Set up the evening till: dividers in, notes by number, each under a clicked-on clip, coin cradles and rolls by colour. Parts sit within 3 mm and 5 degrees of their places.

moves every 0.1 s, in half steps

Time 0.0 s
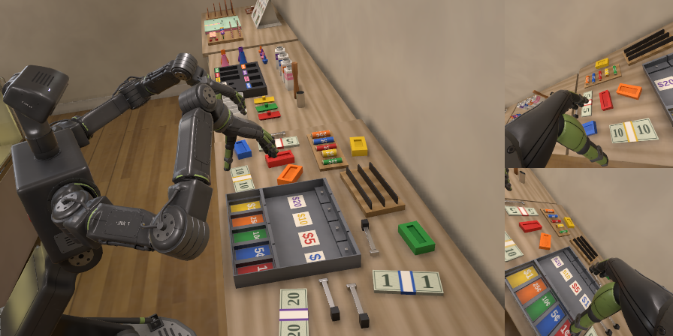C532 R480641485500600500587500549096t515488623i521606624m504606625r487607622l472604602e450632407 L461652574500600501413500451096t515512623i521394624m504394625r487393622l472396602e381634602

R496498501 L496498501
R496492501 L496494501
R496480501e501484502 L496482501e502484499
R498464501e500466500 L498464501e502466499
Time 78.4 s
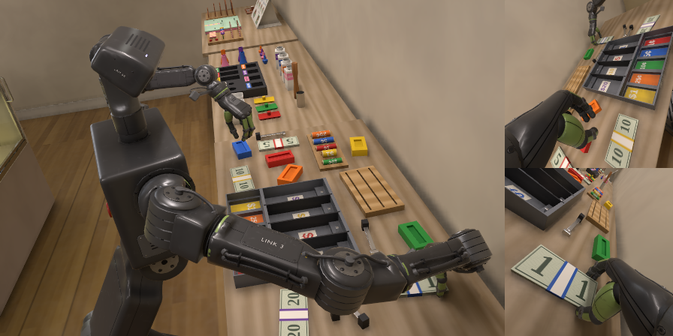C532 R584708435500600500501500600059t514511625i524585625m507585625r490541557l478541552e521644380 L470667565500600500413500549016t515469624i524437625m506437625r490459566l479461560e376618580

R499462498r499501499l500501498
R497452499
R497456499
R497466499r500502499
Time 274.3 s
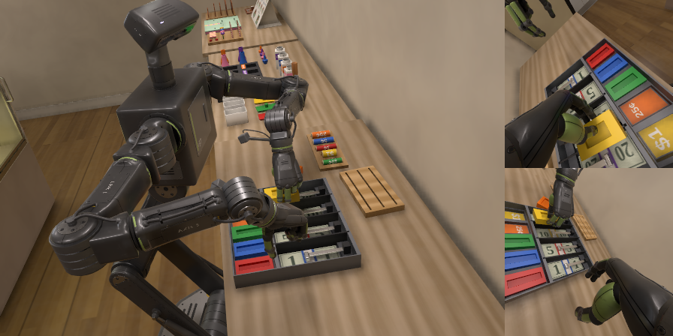C532 R499667432500600500573500569059t515510624i524584625m507584626r490540566l479539559e410622395 L500688507497596526489474596008t515465625i524442626m506442625r490457556l478458551e517644591

L499498503 B485503500
B469508500
B456511500
B449513500
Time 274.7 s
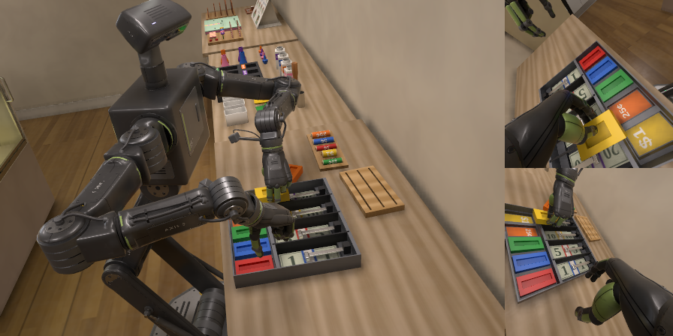C532 R488667436500600500573500569059t515510624i524584625m507584626r490540566l479539559e398622400 L490688511496596526489473596008t515465625i524442626m506442625r490457556l478458551e506644595

B448513500
B454511500
B466508501
B482505501
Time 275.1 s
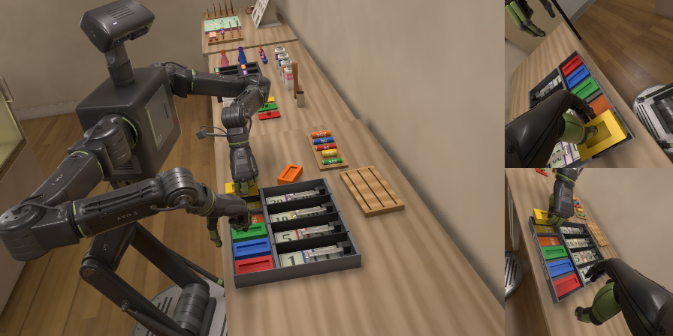C532 R467666445501600500572499569059t515510624i524584625m507584626r490540566l479539559e380622407 L468687520498597526488474596008t515465625i524442626m506442625r490457556l478458551e487644603

hold
hold
hold
hold
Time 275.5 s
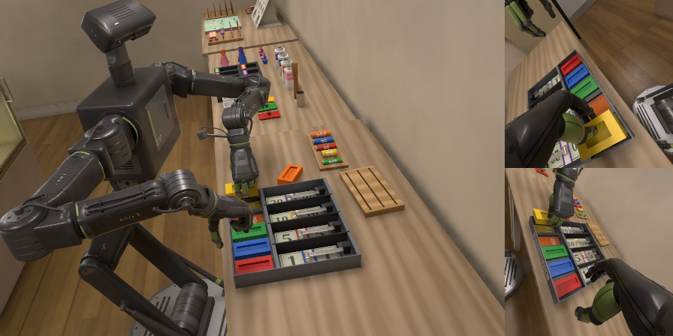C532 R469667445500600500572500569059t515510624i524584625m507584626r490540566l479539559e379622408 L470688519496596526488473596008t515465625i524442626m506442625r490457556l478458551e486644603

hold
hold
hold
hold
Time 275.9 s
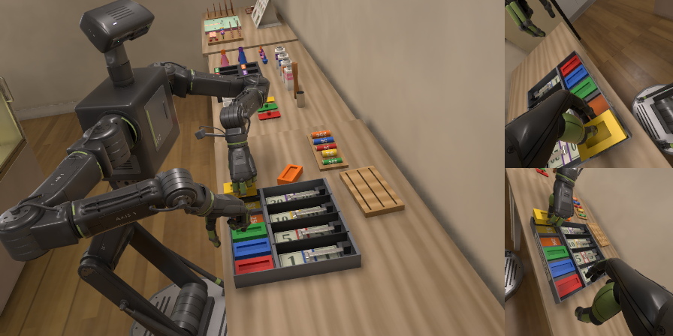C532 R467666445500600500573500569059t515510624i524584625m507584626r490540566l479539559e379622408 L469688520497596526488474596008t515465625i524442626m506442625r490457556l478458551e486644604

hold
hold
hold
hold
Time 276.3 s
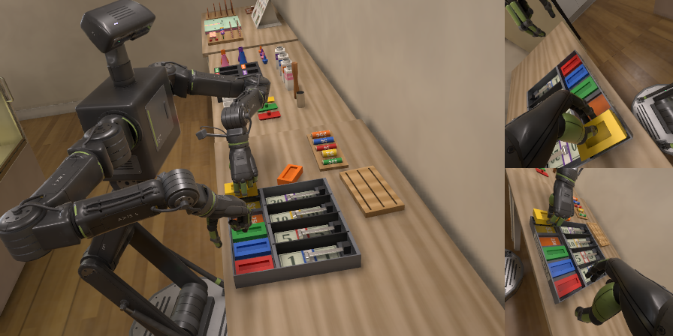C532 R468667445500600500572500569059t515510624i524584625m507584626r490540566l479539559e379622408 L469688520497596526488474596008t515465625i524442626m506442625r490457556l478458551e486644604

hold
hold
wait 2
L499498503
L499498504
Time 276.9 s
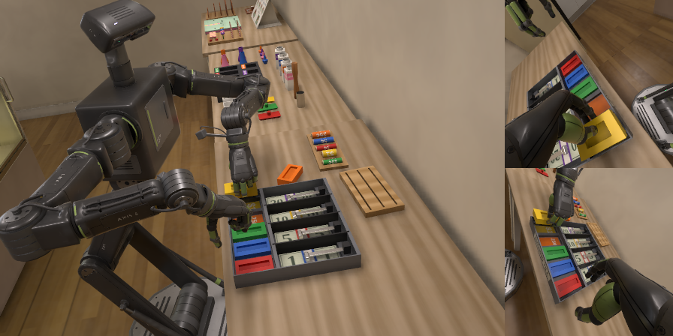C532 R468667445500600500572500569059t515510624i524584625m507584626r490540566l479539559e379622408 L469688520497596526488474596008t515465625i524442626m506442625r490457556l478458551e486644604

hold
hold
hold
L501510502
L505524502
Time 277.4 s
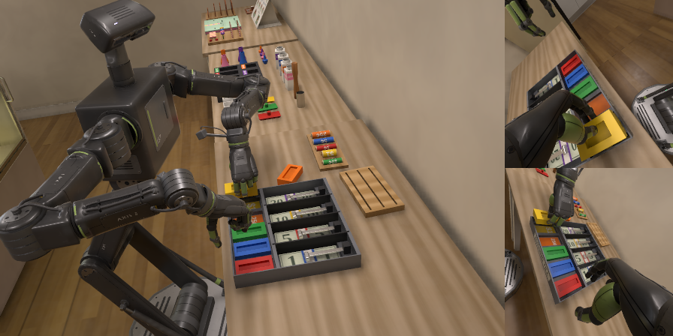C532 R468667445500600500572500569059t515510624i524584625m507584626r490540566l479539559e379622408 L469689520497596526488474596008t515465625i524442626m506442625r490457556l478458551e485645604

L505534502
L503538501502498499500
L501536502
L499530503500500500500
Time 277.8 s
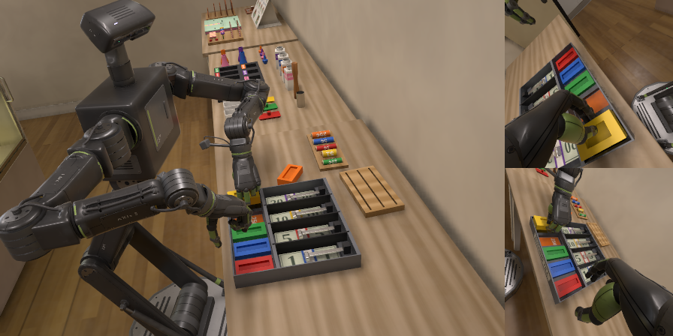C532 R468667445500600500573500569059t515510624i524584625m507584626r490540566l479539559e379622408 L470697520497596527488472595008t515465625i524442626m506442625r490457556l478458551e484649604

L501518502
L501508502
L499502503
L494502502
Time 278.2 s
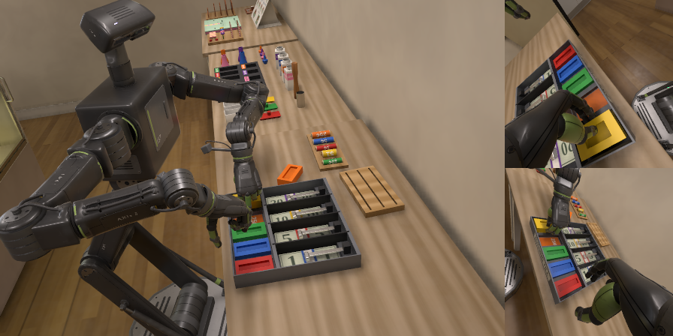C532 R468667445500600500572500569059t515510624i524584625m507584626r490540566l479539559e379622408 L471700520497596527488473595008t515465625i524442626m506442625r490457556l478458551e483650605

L494504502
L499506503
L501508502
L499506503
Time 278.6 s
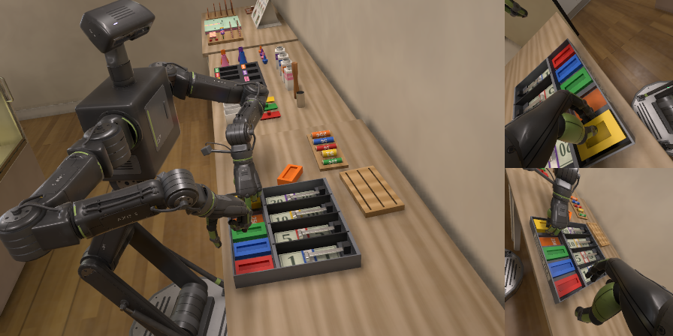C532 R468667445500600500573500569059t515510624i524584625m507584626r490540566l479539559e379622408 L471702520497596527488473595008t515465625i524442626m506442625r490457556l478458551e483651605

L497504503
L499504503t502478492i497511496m500510496
L499502503t500493498i499504499m500504499
Lt500501500i500499500m500499500
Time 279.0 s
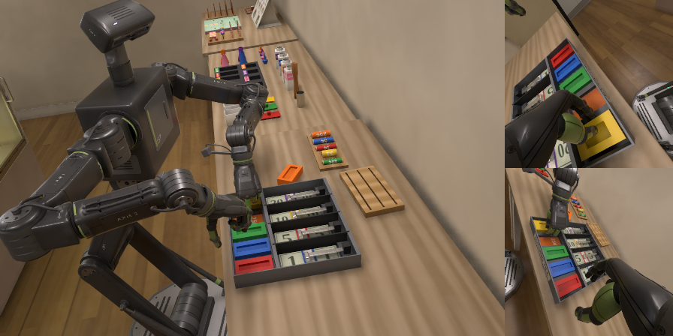C532 R468667445500600500572500569059t515510624i524584625m507584626r490540566l479539559e379622408 L470703520496596527488473596008t514465625i524443626m506442625r490457556l478458551e483652605

Lt500503500i501496500m499497500
Lt500504500i500494500m500495500
Lt500505499i500493500m500493500r500500503l500502503
Lt501503499i500493500m501496500r500501504
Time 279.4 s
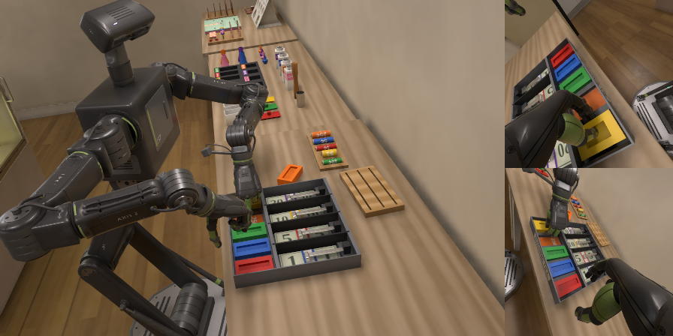C532 R468667445500600500572500569059t515510624i524584625m507584626r490540566l479539559e379622408 L470703520497596527488473595015t514469625i524441625m506439625r490457556l478458551e483652605

Lt501500499i500493501m501497500r500502507l501502506
Lm501497501l501501503
Lr500500503
Lt500499500r500500502l500500502
Li501494502r500500502
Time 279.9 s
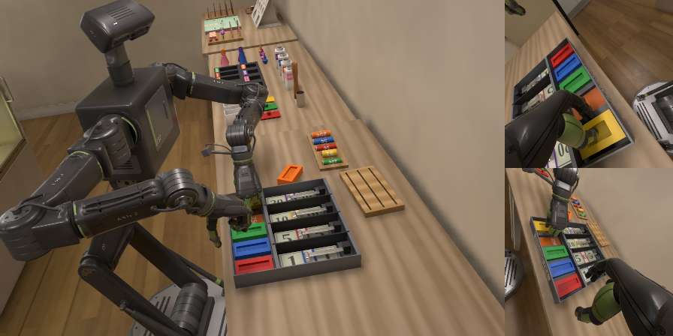C532 R468667445500600500572500569059t515510624i524584625m507584626r490540566l479539559e379622408 L471703520497596527488473595018t515470624i523438625m507436625r490459564l478461557e483652605

Lm500497501
Lr500500502l500500502
hold
L498498501
L498484501i501493502l501500501
L498466501t500507500i501486501m499491501
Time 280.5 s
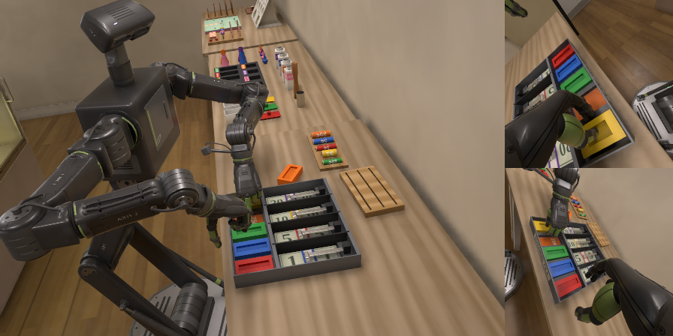C532 R468667445500600500573500569059t515510624i524584625m507584626r490540566l479539559e379622408 L471701520496596527488473595022t515470624i524432627m507433626r490459566l479461560e483651605

L498438501t500518500i500481499m500482500
L502422506500498500500t500523500i499482499m500480500
L516430522496488499500m500486499
L531448540493476498500i500496500
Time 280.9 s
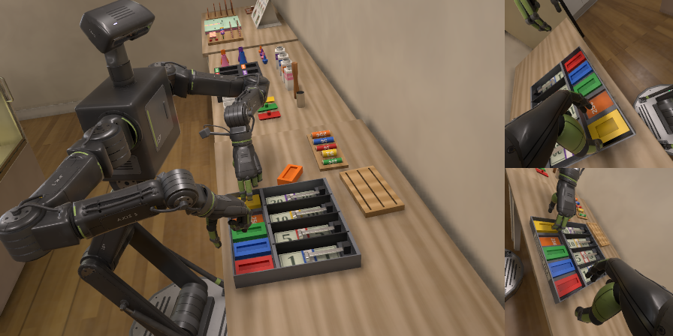C532 R467667445500600500573500569059t515510624i524584625m507584626r490540566l479539559e379622408 L473686522496597525482475595064t515492625i523413626m506413626r490459566l479461560e485645606

L543476555491468499500
L549498559490464497500
L549508559490462497500e476500570
L548508557492462494500
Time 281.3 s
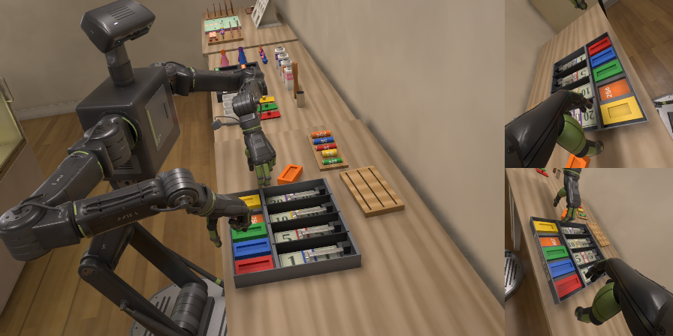C532 R468667445500600500572500569059t515510624i524584625m507584626r490540566l479539559e379622408 L483686534492598516456482588066t515494624i524413626m506412625r490459566l479461560e481644622

L547508560492464494500
L547508560492464494500
L547510560492464494500
L547510560493464492500
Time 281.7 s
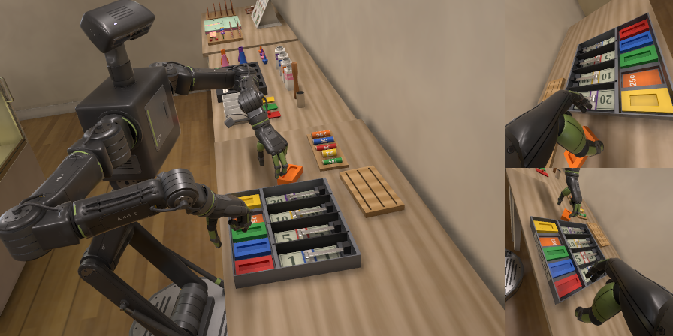C532 R468667445500600500573500569059t515510624i524584625m507584626r490540566l479539559e379622408 L494688547493599507433490574066t515494624i524413626m506412625r490459566l479461560e474645636

L549508559493464492500
L546508558493464492500
L543508555495464493500
L539506550495468493500
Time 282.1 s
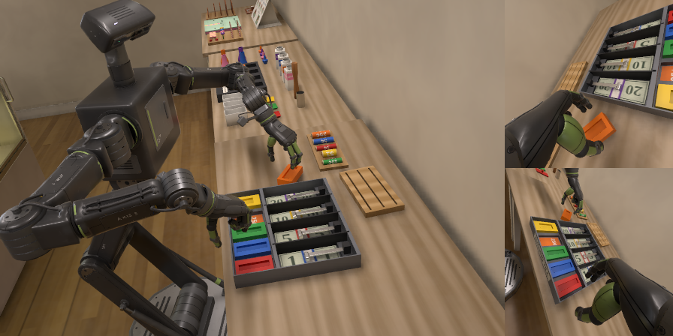C532 R468667445500600500573500569059t515510624i524584625m507584626r490540566l479539559e379622408 L504690558497600501416497553066t515494624i524413626m506412625r490459566l479461560e467645645

L529506539497476492500
L520504527498484494500
L509500514499492498500
hold
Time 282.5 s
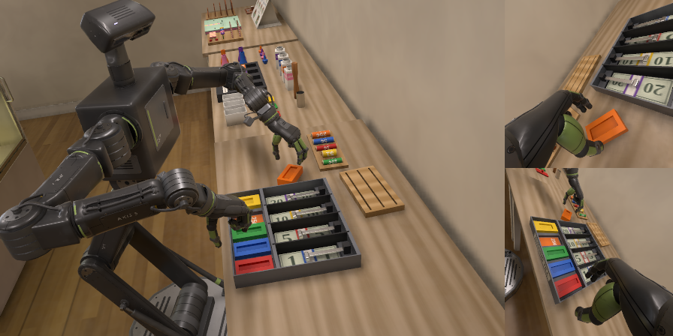C532 R468667445500600500572500569059t515510624i524584625m507584626r490540566l479539559e379622408 L508691563500600500411500545066t515494624i524413626m506412625r490459566l479461560e464646648

hold
hold
hold
L498514501
L497534499
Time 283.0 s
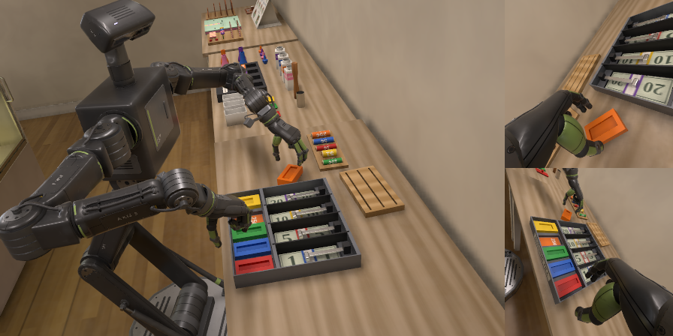C532 R468667445500600500572500569059t515510624i524584625m507584626r490540566l479539559e379622408 L508692563500600500411500545066t515494624i524413626m506412625r490459566l479461560e464646647

L498550501500502500500e495516498
L496554501e493516498
L496544501e493516498
L496532501
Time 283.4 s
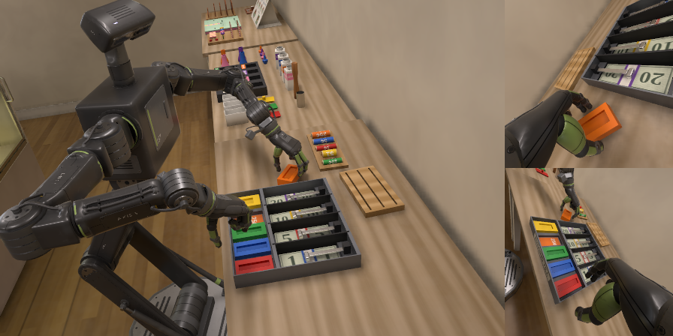C532 R468667445500600500572500569059t515510624i524584625m507584626r490540566l479539559e379622408 L508704562500600500411500546066t515494624i524413626m506412625r490459566l479461560e462650647

L499516503499500498500
hold
hold
Lt500494500i500503500m500505500
L498498501
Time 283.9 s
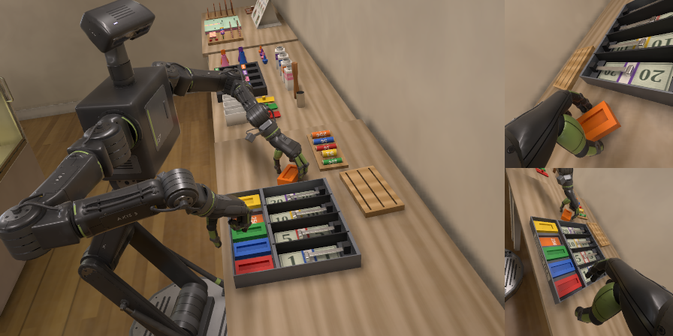C532 R468667445500600500572500569059t515510624i524584625m507584626r490540566l479539559e379622408 L508705563500600500411500545065t515493624i524413626m506413625r490459566l479461560e462651647

Li500504500m500505500
Lt500496500i500504500m500505500
Lt500496500i500504500m500505500
Lt500496500i500504500m500505500
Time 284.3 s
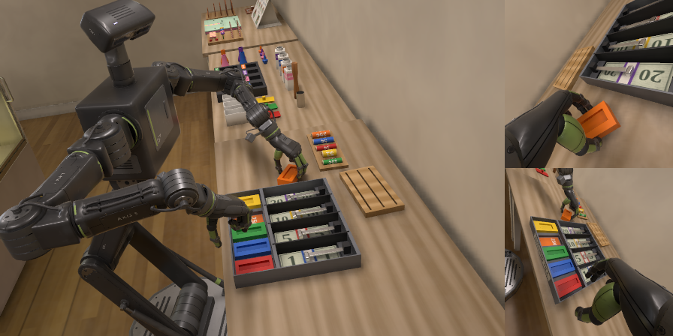C532 R468667445500600500572500569059t515510624i524584625m507584626r490540566l479539559e379622408 L508705562500600500411500545053t515487624i524418626m506419625r490459566l479461560e462651647

Lt500501500i500505500m501500500
Li500505500m500499500
Lt500492499i499503499m500504499
Lt502474495i499510498m499512497r500500497l500500498
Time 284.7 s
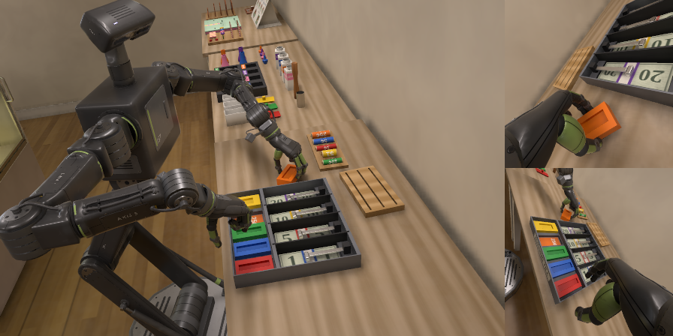C532 R468667445500600500572500569059t515510624i524584625m507584626r490540566l479539559e379622408 L508705562500600500411500545052t515488624i524422626m506420625r490459566l479461560e462651647

Lt503459489i498517497m499519495
Lt504458487i498521496m499520494l500500497
Lt504458486i498523495m500522493r500500497l501500497
hold
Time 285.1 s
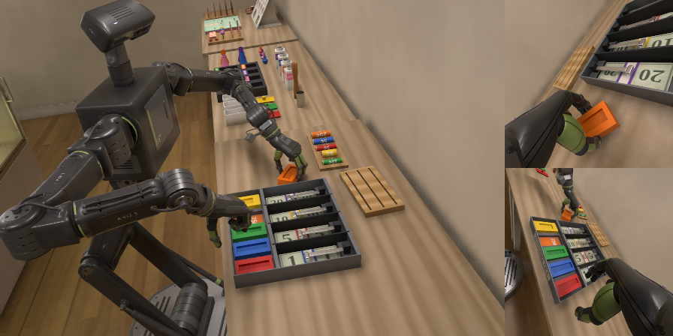C532 R468667445500600500572500569059t515510624i524584625m507584626r490540566l479539559e379622408 L508705563500600500411500545048t515484624i523421625m506422625r490459563l479461557e462651647

Lr500500497l501499498
Lr500500497l500500498
hold
L499494503r499500497l500500498
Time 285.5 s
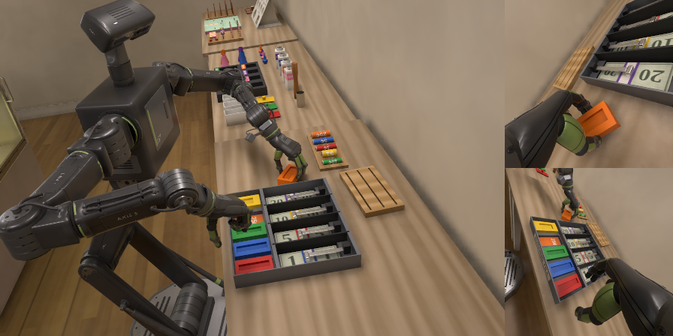C532 R468667445500600500572500569059t515510624i524584625m507584626r490540566l479539559e379622408 L508705563500600500411500545048t515484624i524421625m507421625r491459560l479460554e462651647

L499482503
L499464503
L498440501r500499498l500499498
L496422495500502500500
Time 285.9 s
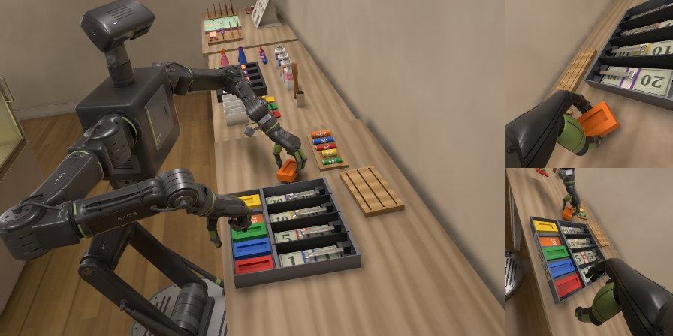C532 R468667445500600500572500569059t515510624i524584625m507584626r490540566l479539559e379622408 L508698563501600500411501545048t515484624i524421625m507421625r490459557l479460552e463648647

L484428478500512500500
L470444458500524500500
L459472440500532500500t503458486r500498499l500499500
L454492431500534500500e530502466
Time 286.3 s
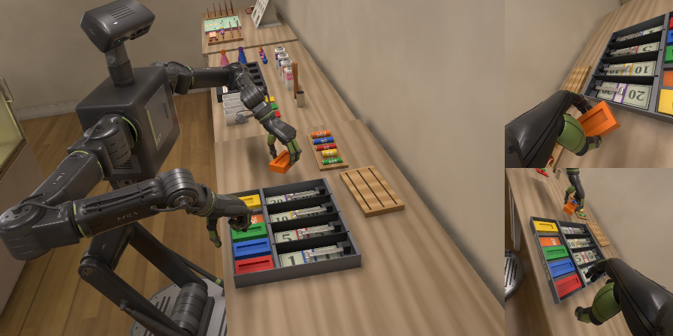C532 R468667445500600500572500569059t515510624i524584625m507584626r490540566l479539559e379622408 L503686554501600500419501559047t515484624i524421625m507421625r490458556l478459551e468645644

L449504429500536500500
L449504429498538501500
L450504431498538501500
L452504432500536500500
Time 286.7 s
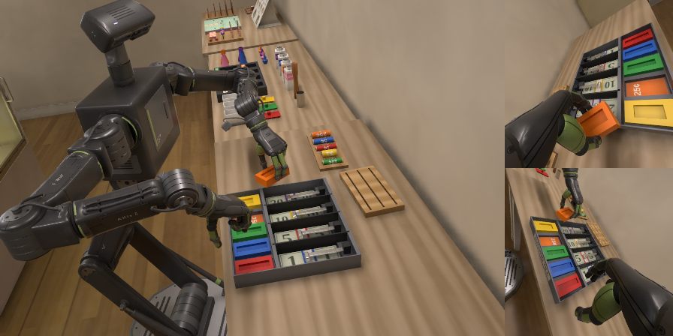C532 R468667445500600500572500569059t515510624i524584625m507584626r490540566l479539559e379622408 L492688538500600500438500579047t515484624i524422625m507421625r490457556l478458551e474648634

L449504429500536500500
L449504429498536501500
L452504430498536501500
L452504432500536500500e524500436
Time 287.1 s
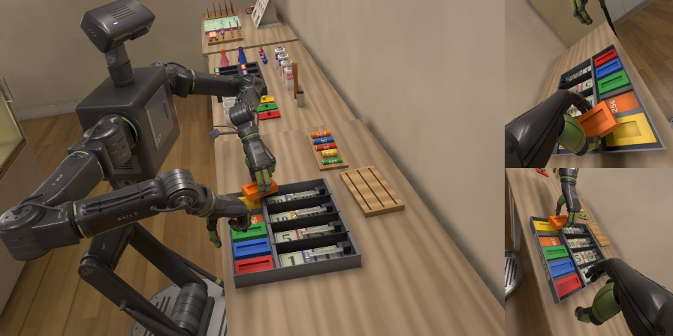C532 R468667445500600500573500569059t515510624i524584625m507584626r490540566l479539559e379622408 L483689524500600500459500591047t515484624i524422625m507421625r490457556l478458551e479650620

L454504436499536498500
L458502443497532499500
L467502456498524501500
L477500472498516501500
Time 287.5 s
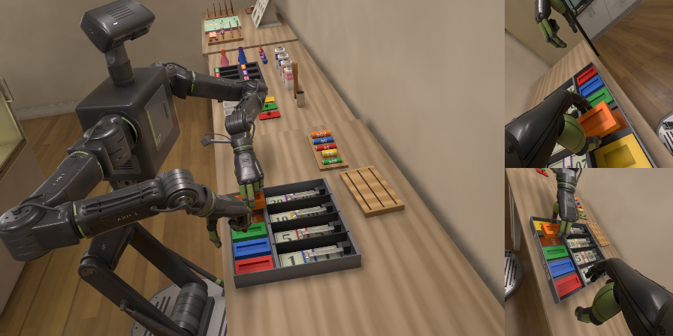C532 R468667445500600500573500569059t515510624i524584625m507584626r490540566l479539559e379622408 L473690509500600500485500599047t515484624i524422625m507421625r490457556l478458551e483650608

L489498487
hold
L499498503500500500500
hold
hold
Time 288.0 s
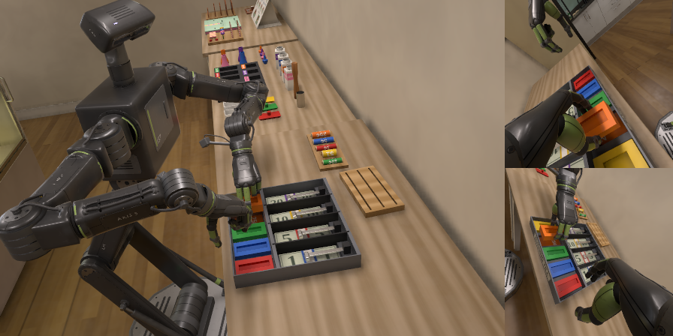C532 R468667445500600500572500569059t515510624i524584625m507584626r490540566l479539559e379622408 L472691507500600500488500599047t515484624i524422625m507421625r490457556l478458551e483651606

hold
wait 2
L497508503
L495518504503502501500
L496528506
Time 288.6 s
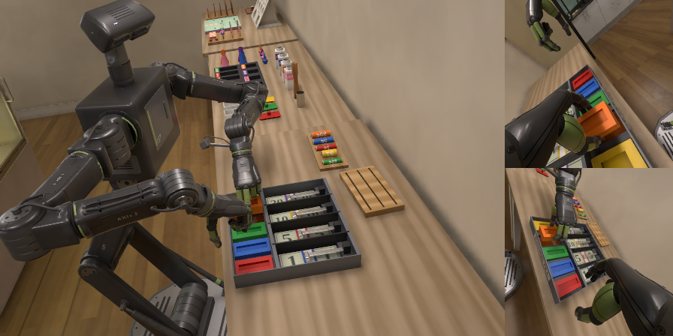C532 R468667445500600500572500569059t515510624i524584625m507584626r490540566l479539559e379622408 L472693508500600500489500599047t515484624i524422625m507421625r490457556l478458551e483651606

L497530503
L499528503
L499522503
L501514502
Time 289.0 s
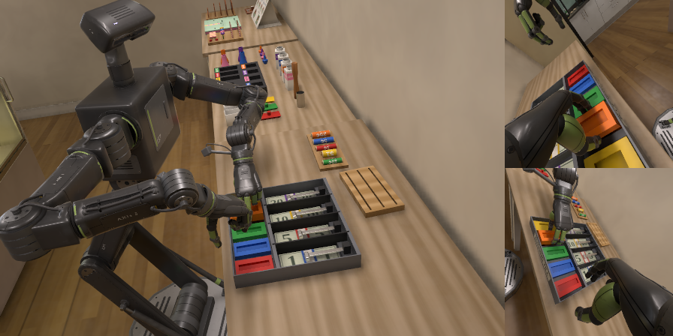C532 R468667445500600500573500569059t515510624i524584625m507584626r490540566l479539559e379622408 L472699508499600501489499599047t515484624i524422625m507421625r490457556l478458551e481655606

L501508502t505458485m499523493
L496504501
L492502503
L495502504
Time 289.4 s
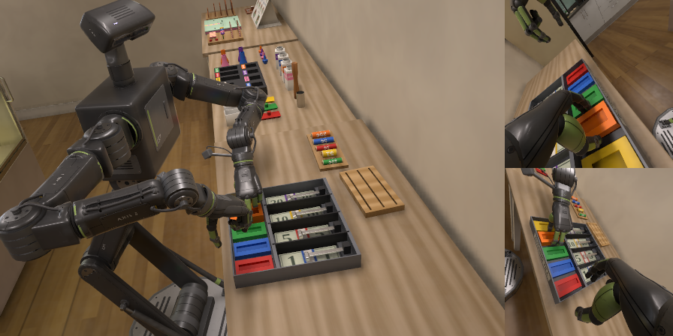C532 R468667445500600500572500569059t515510624i524584625m507584626r490540566l479539559e379622408 L472701508500600501489499599047t516484624i524421625m507422625r490457556l478458551e481656606

L499504503
L501508502
L498508501
L496508501
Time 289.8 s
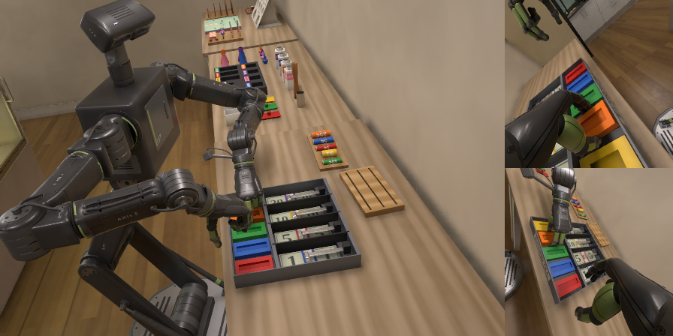C532 R468667445500600500572500569059t515510624i524584625m507584626r490540566l479539559e379622408 L472702508499600501489499599047t516484624i524422625m506422625r490457556l478458551e480656607

L497508503t503467491i499517497m499517495
L497506503t501488499i500506500m500506499
Lt500501500i500499500m500499500
Lt501503500i500496500m500497500
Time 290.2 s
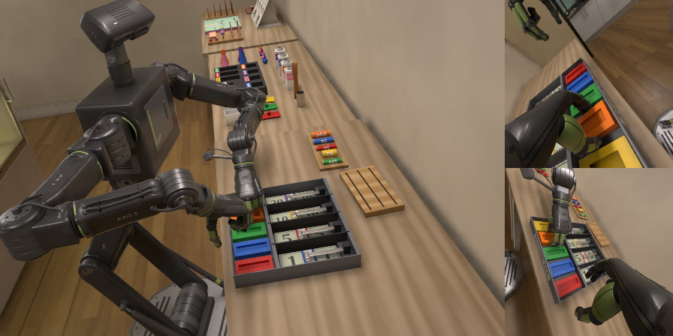C532 R468667445500600500572500569059t515510624i524584625m507584626r490540566l479539559e379622408 L472703508499600500489500599050t515486624i524421625m506421625r490457556l478458551e480657607

Lt501504500i500494500m500495500
Lt501505500i500494500m500493500r500502504l501502502
Lt500503500i500499500m501492501l500501503
Lt499501500i500502500r500502507l501502506
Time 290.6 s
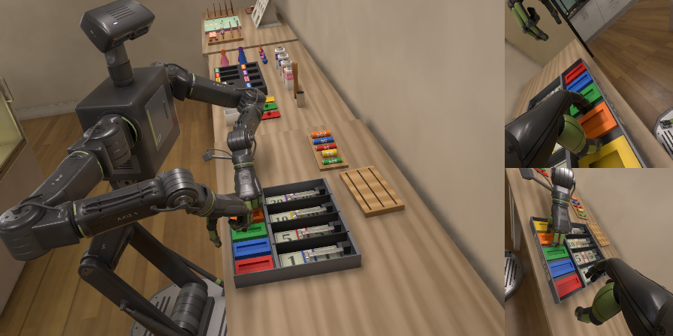C532 R468667445500600500573500569059t515510624i524584625m507584626r490540566l479539559e379622408 L472703508500600500489500599056t516489624i524416625m506419625r490459558l478460553e480657607

L499502503m501492501l500501504
Lr500500504
Lt499501500m500491501r500500502l500500502
Lr500500502
Lm500490501r500500502
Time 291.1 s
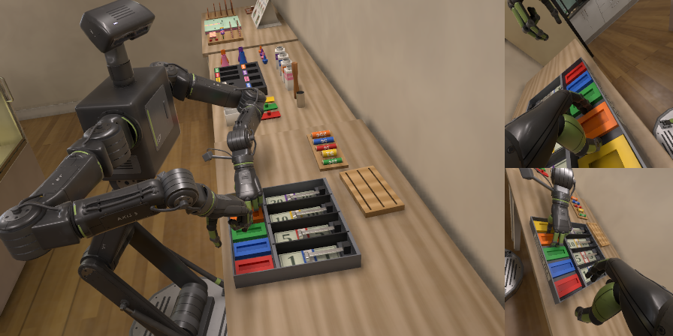C532 R468667445500600500572500569059t515510624i524584625m507584626r490540566l479539559e379622408 L472703508500600500489500599055t515488624i524418625m506418625r490459565l478460558e480657607

L498500501l500500501
L498486501
L498466501t500496500i500505500m500501501l501500501
L501438502m500511500
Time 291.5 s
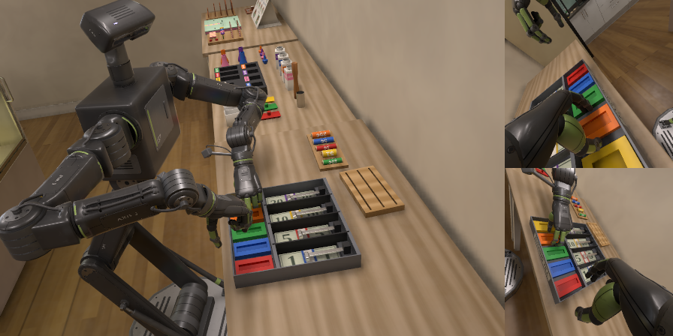C532 R468667445500600500573500569059t515510624i524584625m507584626r490540566l479539559e379622408 L472698508499600501489499599054t515487624i524421626m506414626r490459566l479461559e481656607

L505420507i500505500m500512499e521452499
L523428530t500496500i500505500m500506499
L545448554t500496500m500504500
L562474573i500503500m500503500
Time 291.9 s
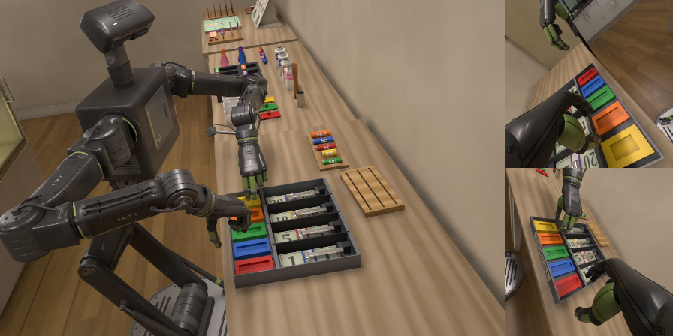C532 R467667445500600500573500569059t515510624i524584625m507584626r490540566l479539559e379622408 L478685515500600501489499599041t515481624i524426626m506425625r490459566l479460559e483646612

L572494583t500497500i500503500
L573506586t501483496i499509498m500508497r500500498l500500499
L575508586500502500500t500493499i500503499m500504499r500501500l500501500
L573508584t500502500i500498500m500499500
